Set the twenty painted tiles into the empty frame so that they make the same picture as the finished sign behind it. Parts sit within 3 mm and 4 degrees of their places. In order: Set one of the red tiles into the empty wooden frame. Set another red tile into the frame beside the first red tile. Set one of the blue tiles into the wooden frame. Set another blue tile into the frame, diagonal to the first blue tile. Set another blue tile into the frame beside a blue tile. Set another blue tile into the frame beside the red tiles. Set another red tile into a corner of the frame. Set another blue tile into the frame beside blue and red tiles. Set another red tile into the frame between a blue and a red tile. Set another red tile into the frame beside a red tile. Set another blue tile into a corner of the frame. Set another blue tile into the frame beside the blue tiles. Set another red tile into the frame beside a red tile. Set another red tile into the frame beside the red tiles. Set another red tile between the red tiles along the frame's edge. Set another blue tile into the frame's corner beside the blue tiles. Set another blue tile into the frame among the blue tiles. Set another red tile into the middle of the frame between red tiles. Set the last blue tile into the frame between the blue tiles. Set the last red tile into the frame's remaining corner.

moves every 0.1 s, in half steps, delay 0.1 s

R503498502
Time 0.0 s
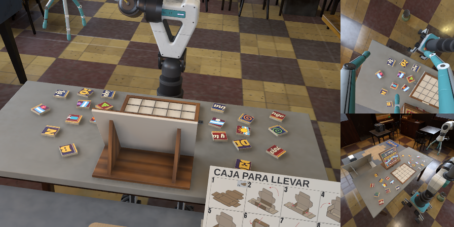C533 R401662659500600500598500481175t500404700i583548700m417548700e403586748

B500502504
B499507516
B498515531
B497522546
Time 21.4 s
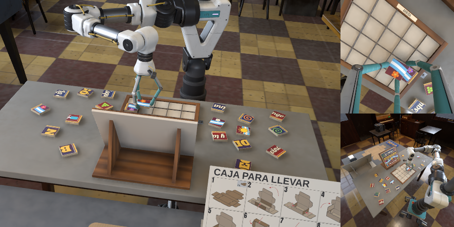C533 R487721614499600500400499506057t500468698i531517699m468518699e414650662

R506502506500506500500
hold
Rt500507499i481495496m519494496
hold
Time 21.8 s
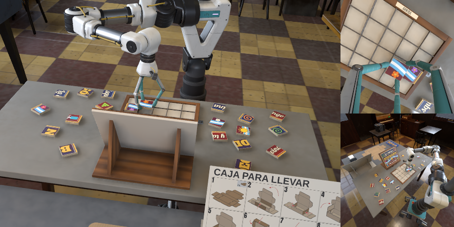C533 R489722615500600500401500512057t500468698i531517699m469518699e414651661

hold
R503512502
R504526500t500505499i486496497m515496497
R503526502t500502499i495499499m505499499
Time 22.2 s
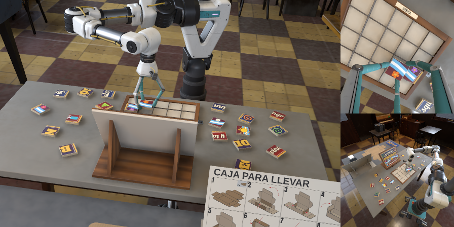C533 R489723615500600500401500512057t500468699i531518699m468518699e414651661

R502518501t500499500i501500500m499500500
Rt500498500i501500500m499500500
Rt500498500i501501500m499501500
Rt500498500i501501500m498501500
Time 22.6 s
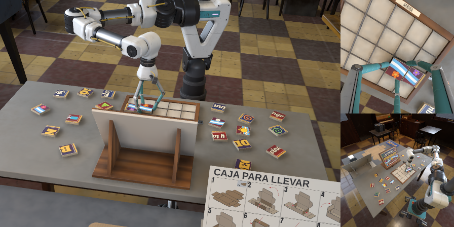C533 R490726615500600500401500512060t500467698i533519699m467519699e414652661

Rt500493500i504503500m496503500
hold
Rt500495501m499501501
Rt500498501
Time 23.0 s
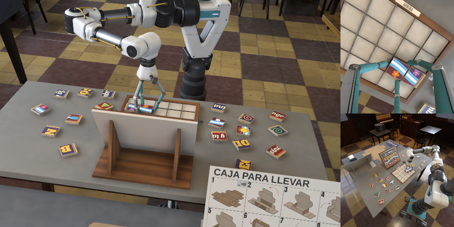C533 R489727615500600500401500512070t500460698i536521699m463521699e414652661

Ri500500501
R501492503
R498480503t500499500
R487468506
R466458511
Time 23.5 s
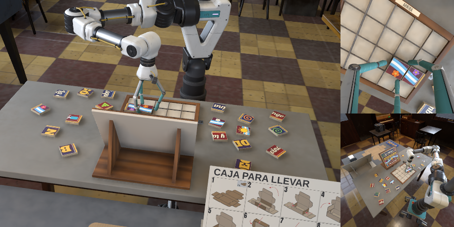C533 R489726615500600500401500512071t500458699i537521700m464521700e414652661

R436456519
R405458529e470424621
R381466536e473416648
R365478539e483418660
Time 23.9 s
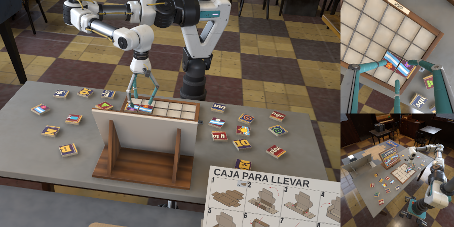C533 R480719617500600500401500512072t500457699i537521700m464521700e411644672

R357488541e496426657
R356494543e507438646
R356496543e513450631
R356496543e517462616
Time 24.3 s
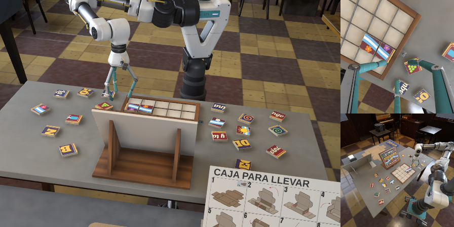C533 R457717623500600500401500512072t500457699i537521700m464521700e409632697

R354498542e519472600
R354498542e519482584
R355498540499498502500
R357500541
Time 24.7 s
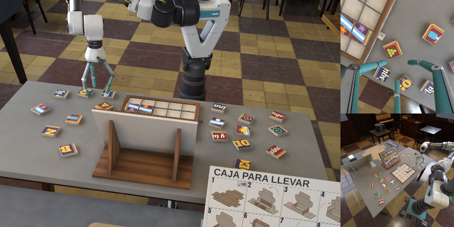C533 R433717630500600500401500512072t500457699i537521700m464521700e412626715

R359508542
R360518540e506512531
R374526536e500520516
R395532530
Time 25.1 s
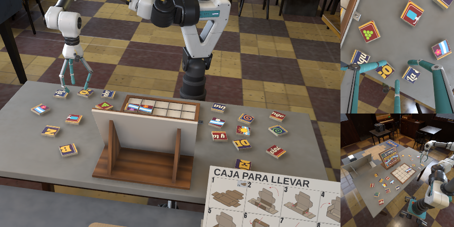C533 R409718636500600500401500511072t500457699i537521700m464521700e415625724

R428528521
R460520514
R483510506
hold
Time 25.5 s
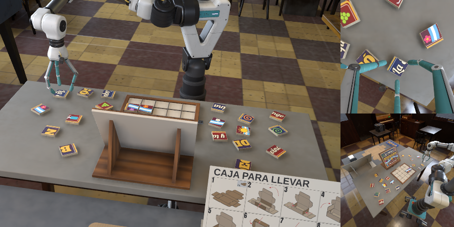C533 R394723640500600500401500511072t500457699i537521700m464521700e415628726

hold
R503498502500500500500
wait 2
R504516500
R507534499500498500500t500503500i497498499m503498499
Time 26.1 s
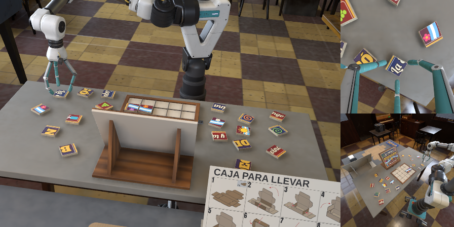C533 R393724641500600500401500511072t500457699i537521700m464521700e414628726

R507536499t500508500i493496499m508496499
R504526500t500501500i499499500m501499500
Rt500505499i494496499m506496499
R502504501t500508499i488493498m512493498
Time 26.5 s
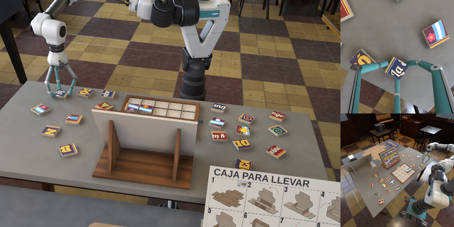C533 R394729641500600500401500510063t500463699i533519699m467519699e414629724

Rt500514497i482490496m518490496
Rm518491496
Rt500509498i483492496
Rt500507499m518492496
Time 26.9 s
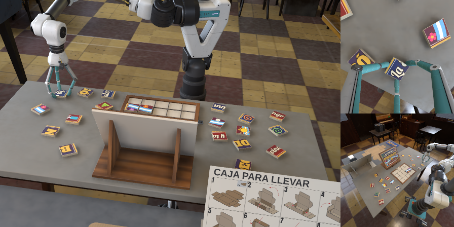C533 R394730641500600500401500510056t500468698i532517699m469517699e414629724

R503492499i483492496
R503478499
R508460498500502500500i482493496
R516444495500506500500e502494501
R538438485500514500500
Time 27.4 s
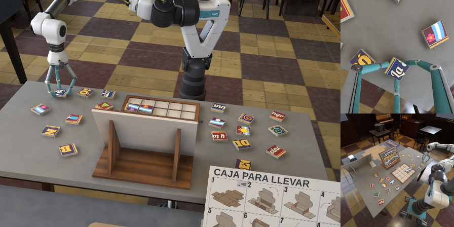C533 R394727640500600500401500510056t500467698i532516699m469516699e414628725

R565440470500524500500
R596454456500534500500
R619470444500544500500
R634486438500548500500i482494496m518494496e484498436
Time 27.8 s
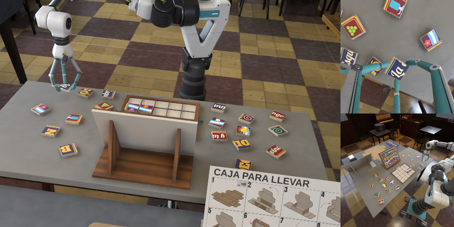C533 R403718636500600500402500522056t500467698i532516699m469516699e414625723

R640494435500552500500e481508425
R641496433498552499500
R641498433498554499500
R643498434499554497500
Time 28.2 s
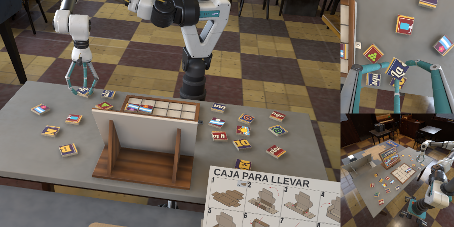C533 R425717625499600500413499548056t500467698i532517699m469517699e412625712

R643498434499554497500
R643498434499554497500i481495496m519494496
R643498434500554500500
R643498434500554500500
